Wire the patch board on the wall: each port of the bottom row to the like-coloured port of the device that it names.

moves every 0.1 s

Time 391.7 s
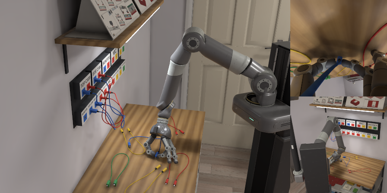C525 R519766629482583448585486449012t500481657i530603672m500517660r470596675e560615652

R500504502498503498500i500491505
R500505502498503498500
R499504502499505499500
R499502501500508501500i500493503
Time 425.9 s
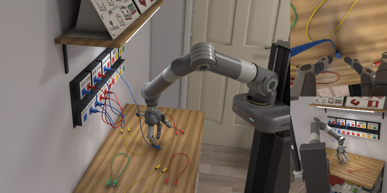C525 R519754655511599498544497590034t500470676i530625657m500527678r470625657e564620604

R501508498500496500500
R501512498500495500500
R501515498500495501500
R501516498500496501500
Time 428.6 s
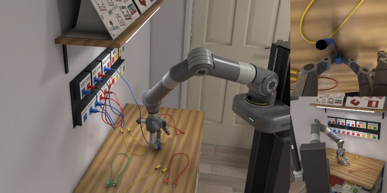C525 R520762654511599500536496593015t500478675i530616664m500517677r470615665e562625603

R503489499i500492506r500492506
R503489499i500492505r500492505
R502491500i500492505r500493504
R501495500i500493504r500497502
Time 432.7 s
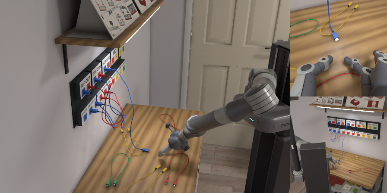C525 R530760633450578538561501579033t500471676i530609669m500527678r470611668e614643549

Rt500499500i500514490r500512491
Ri500512491r500509492
Rr500507494
Ri500503497
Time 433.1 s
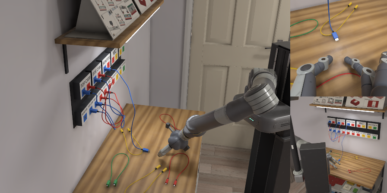C525 R530760633450578538561501579035t500470676i530624658m500528678r470623658e614643549

hold
Ri500501499
Ri500504496
hold
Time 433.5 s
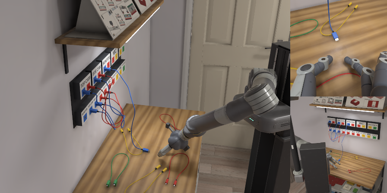C525 R530760633450578538561501579035t500470676i530622659m500528678r470624657e614643549

Ri500504496
hold
hold
R498500502500499499500
R495499504499497497500
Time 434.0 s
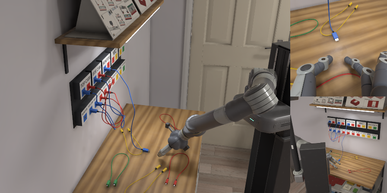C525 R529760634450578537560500580035t500470676i530622659m500528678r470624657e613643550

R488497508498493493500e475490512
R482497512498488490500e461483522
R477496515497484487500e450477532
R473495517495482486500
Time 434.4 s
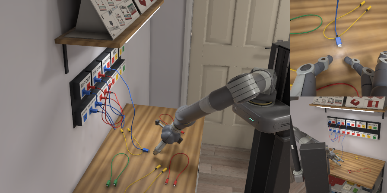C525 R521759639457587525543495590035t500470676i530622659m500528678r470624657e598636558

R473495517495483487500
R475496516495485490500
R476498512496489492500
R477501509497493494500
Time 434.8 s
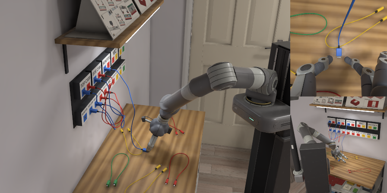C525 R510758645467594511523496597035t500470676i530622659m500528678r470624657e580630574

R479503507498496496500
R480504505499498498500
R480504504500499499500
R480504503500500499500
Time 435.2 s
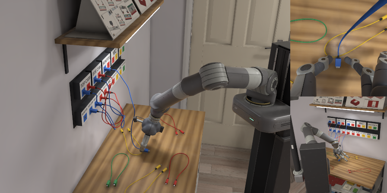C525 R501760647470595509520496598035t500470676i530622659m500528678r470624657e573633581

R480504503499500498500
R480504504
R482504504500500499500
R485504503500499499500
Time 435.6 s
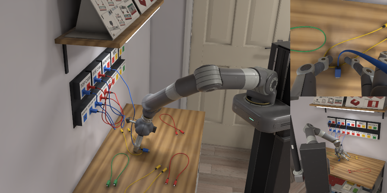C525 R493762648473596509519497598035t500470676i530622659m500528678r470624657e568637585

R490502502
R495501501500500500500
hold
hold
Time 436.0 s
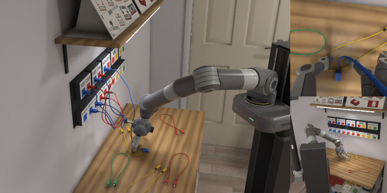C525 R491762649473596509519497598035t500470676i530622659m500528678r470624657e567638586

hold
Ri500496503
Ri500487510
Ri500491507
Ri500487509
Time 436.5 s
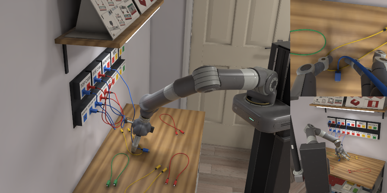C525 R491762649473596508519497598035t500470676i530610669m500528678r470624657e567638586

Ri500482511
Ri500481510
Ri500481509
Ri500480508
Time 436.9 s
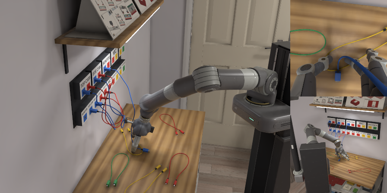C525 R491762649473596508519497598035t500470676i530590680m500528678r470624657e567638586

Ri500480507
Ri500479506
Ri500479505
Ri500479504
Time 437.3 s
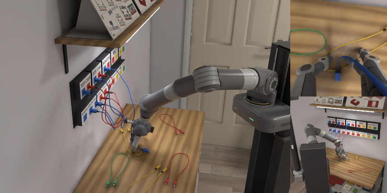C525 R491762649473596508519497598035t500470676i530566688m500528678r470624657e567638586

Ri500507497
Ri500508497
Ri500487501
Ri500479502
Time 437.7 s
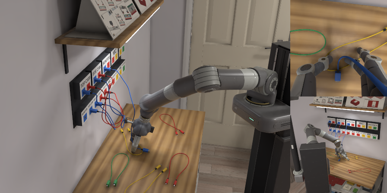C525 R491762649473596508519497598035t500470676i530564687m500528678r470624657e567638586

Ri500479502
Ri500479500
Ri500479499
Ri500480498
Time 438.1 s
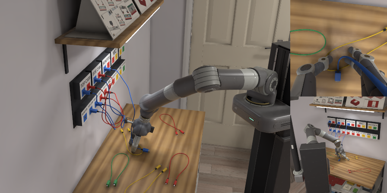C525 R491762649473596508519497598035t500470676i530536689m500528678r470624657e567638586

Ri500486498
Ri500491498
Ri500494497
Ri500495498
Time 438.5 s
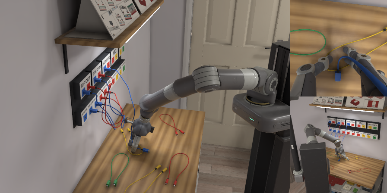C525 R491762649473596508519497598035t500470676i530521687m500528678r470624657e567638586

Ri500495497
Ri500506499
Ri500494497
Ri500493496
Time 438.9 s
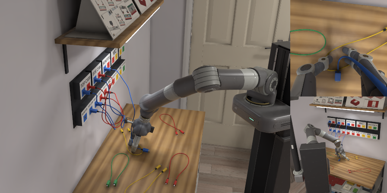C525 R491762649473596509519497598035t500470676i530518683m500528678r470624657e567638586

Ri500489496
Ri500492496
Ri500494496
Ri500495496
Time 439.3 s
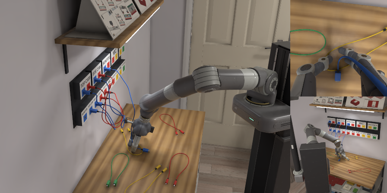C525 R491762649473596509519497598035t500470676i530507678m500528678r470624657e567638586

Ri500495496
Ri500495496
Ri500495496
Ri500496496
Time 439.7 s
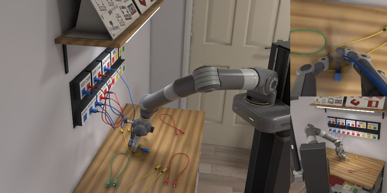C525 R491762649473596509519497598035t500470676i530501673m500528678r470624657e567638586

Ri500496496
Ri500496496
Ri500497496
Ri500498497
R502500500499500499500
R506500499499500498500
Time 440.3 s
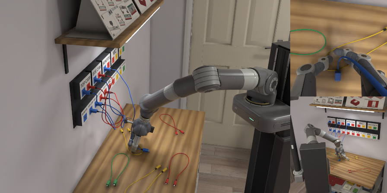C525 R491762649474596508519497598035t500470676i530496667m500528678r470624657e567638587

R509499498499501497500
R512499496498501496500
R513500496498501495500
R513500497498501495500
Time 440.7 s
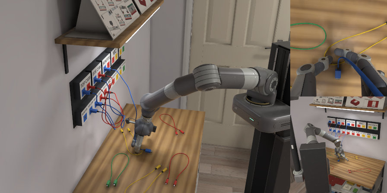C525 R496762647479598506520498598035t500470676i530496667m500528678r470624657e567636586

R513500496498501496500
R513499496498501496500
R513500496498501495500
R512500497498501495500
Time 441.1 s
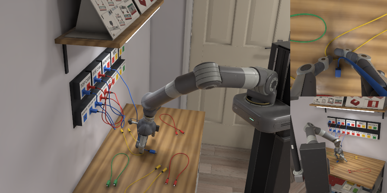C525 R502762645486599504522500598035t500470676i530496667m500528678r470624657e568635587

R510500498499501496500
R507500498
R503500499499500499500
hold
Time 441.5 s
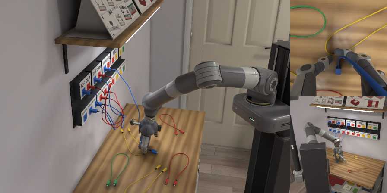C525 R505762645489599502523500597035t500470676i530496667m500528678r470624657e568634587

R500500500
hold
hold
hold
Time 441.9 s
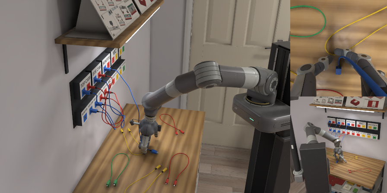C525 R505762645490599502523501597035t500470676i530496667m500528678r470624657e568634587

hold
R501500500
R502500500
R505500499500500499500
R508500497
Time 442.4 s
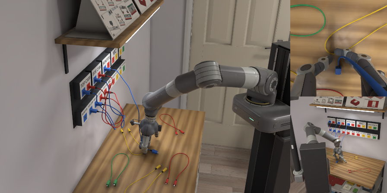C525 R506762644490599502523500597035t500470676i530496667m500528678r470624657e568633587

R510500496500501499500
R512500497
R512500497500501498500
R512500497499501498500e504500495
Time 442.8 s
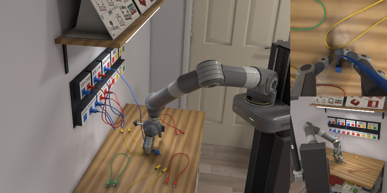C525 R511762643492600502524500597035t500470676i530496667m500528678r470624657e570632585

R511500497499501498500e504499495
R512500497
R511500497500501499500
R509500497500501499500
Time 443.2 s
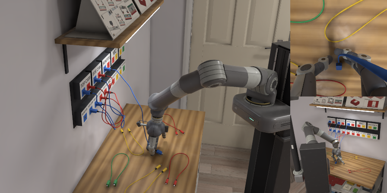C525 R516762642494600501525500597035t500470676i530496667m500528678r470624657e572631583

R506500498
R503500499500500499500
hold
hold
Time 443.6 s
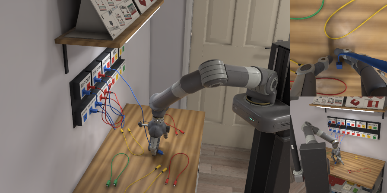C525 R518762641495600501526500597035t500470676i530496667m500528678r470624657e572631582

hold
R501500500
R504500499
R506500498
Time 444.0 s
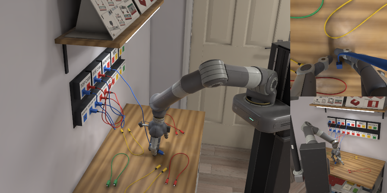C525 R519762641495600501526500597035t500470676i530496667m500528678r470624657e573630582

R507499498500499499500
R509500499501499498500
R508500499
R506500498
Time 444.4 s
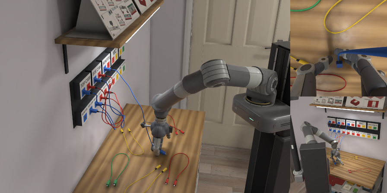C525 R522762640496600502525499597035t500470676i530496667m500528678r470624657e574630581

R504500499500499500500
hold
R501500500
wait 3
R502500500
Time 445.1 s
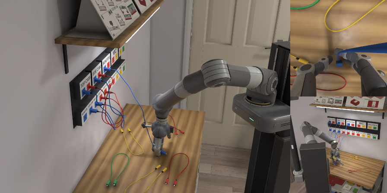C525 R523762640496600502524499597035t500470676i530496667m500528678r470624657e575629580

R504500499500499499500
R507500499501498499500
R509500499501498499500
R510500498501498499500
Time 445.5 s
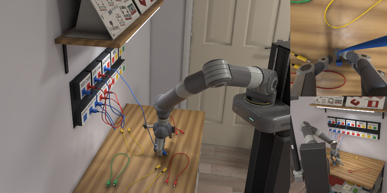C525 R526762639498600503522498598035t500470676i530496667m500528678r470624657e576629579

R509500498501498499500
R506500499500498499500
R503500500
R502500500
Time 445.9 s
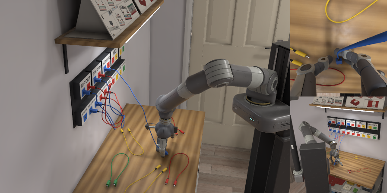C525 R529762639499600503519497598035t500470676i530496667m500528678r470624657e577629578

hold
hold
hold
R500499501500498500500
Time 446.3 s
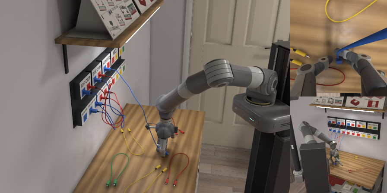C525 R529762639499600503519497598035t500470676i530496667m500528678r470624657e577628578

R500499502500496500500
R500499502500495500500
R500499501500496500500
hold
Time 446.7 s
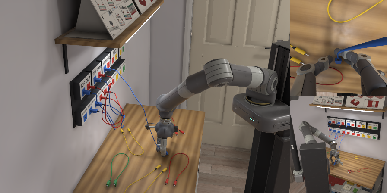C525 R529762639499600503513497599035t500470676i530496667m500528678r470624657e577628578

R500500500500499500500
hold
hold
Rt500503500m500497500
hold
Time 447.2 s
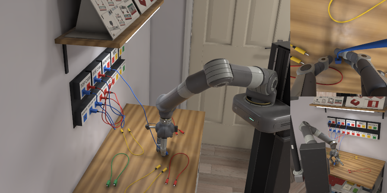C525 R529762639499600503512497599035t500470676i530496667m500528678r470624657e577628578

Rt500503500m500497500
hold
hold
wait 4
R499500501498500501500
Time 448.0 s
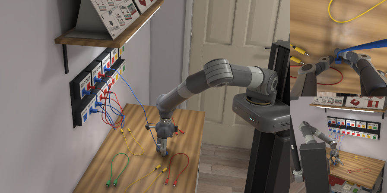C525 R529762639499600503512497599028t500473676i530496667m500525678r470624657e577628578

R498500501497500502500
R498500501498500501500
hold
hold
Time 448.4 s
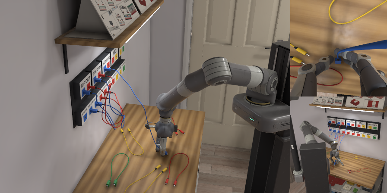C525 R529762639497600500512500599028t500473676i530496667m500525678r470624657e576627580

hold
hold
Rt500520497m500487498
hold
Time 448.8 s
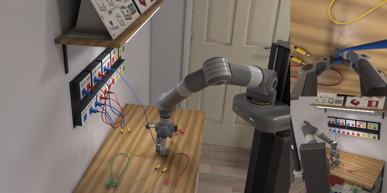C525 R529762639497600500512500599017t500479675i530496667m500520678r470624657e576627580

Rt500518497m500487497
Rt500520495m500485496
Rt500523493
Rt500523492m500483495
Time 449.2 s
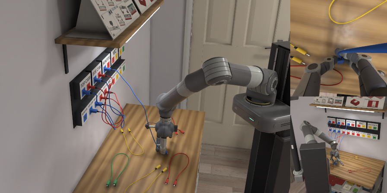C525 R529762639497600500512500599014t500487676i530498668m500524680r470624657e576627580

Rm500481493
Rt500518492m500478492
Rm500476492
hold
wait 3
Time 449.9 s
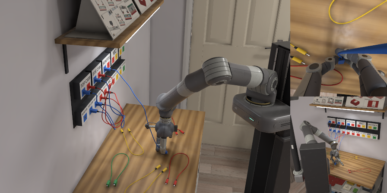C525 R529762639497600500512500599014t500489676i530498668m500526680r470624657e576627580

R500499500t500502499i500520510m500491497
R501498500t500512494i500605504m500475490r500497503
Rt500524487i500615494m500458479r500494505
R500499500t500533480i500585488m500446468r500493506
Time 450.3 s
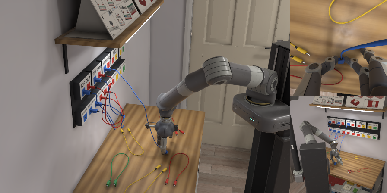C525 R529761639497600500512500599013t500488676i530594677m500525679r470621660e576627580

R499499500i500526489m500447469r500492506
R499498500t500532481i500497501r500492506
R499495501i500492504r500492506
R498491501i500493504r500492505
